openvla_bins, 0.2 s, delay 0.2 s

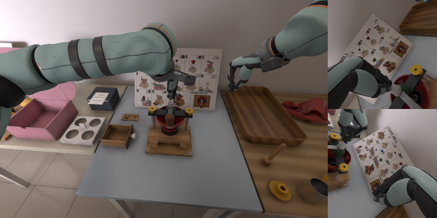R 201 -62 404, 0 73 68, -41 -62 67, 0, tips 11 35 104, 20 40 105, 5 42 105. L 23 -42 443, 0 73 68, -32 65 -69, 0, tips 13 -36 104, 20 -41 105, 5 -40 105. Base. Camera 504, 0 -73 -68

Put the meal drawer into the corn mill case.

128 128 128 128 128 128 0 128 128 128 128 128 128 128 128 128 123 127 127 128 133 133 0 128 131 128 129 123 129 128 125 129 128 128 128
